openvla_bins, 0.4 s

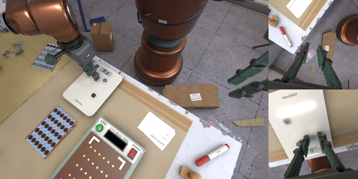R -181 -66 542, 2 41 91, -82 -52 25, 30. L 257 -9 308, -2 39 92, 21 -90 38, 26. Camera 1247, -2 -42 -91

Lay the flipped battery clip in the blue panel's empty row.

128 128 128 128 128 128 55 128 128 128 128 128 128 49
